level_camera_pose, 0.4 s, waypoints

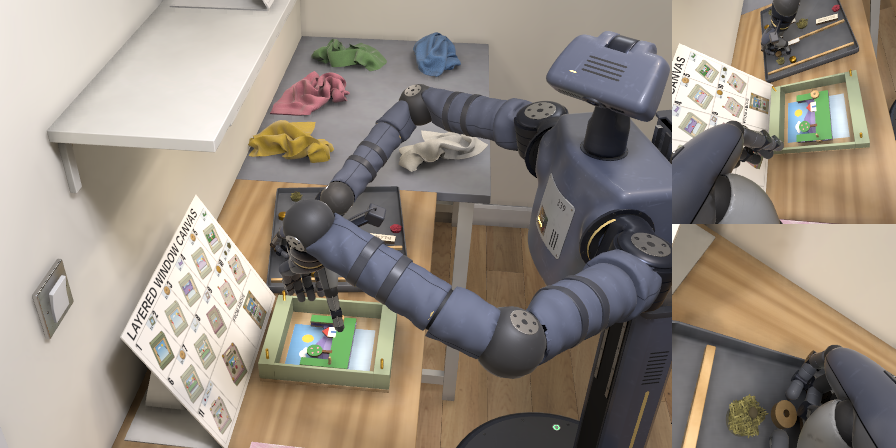R -116 1163 1466, 0 100 0, -92 0 40, 18, tips 17 24 106, 17 70 107, 6 43 74, -10 40 66, -21 39 59. L -29 853 956, 19 97 -18, 31 -23 -92, 96, tips 15 12 123, 21 -106 124, 4 -106 125, -13 -107 122, -28 -104 102. Base. Camera 1165, -1 59 81, 100 2 0
R471791616500600500408500540018t500500500i500500500m500500500r500500500l500500500 L493713489519597482531477408096t500500500i500500500m500500500r500500500l500500500 B500500500

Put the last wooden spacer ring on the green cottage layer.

R471791617500600500408500540009t501504500i501491500l501500499
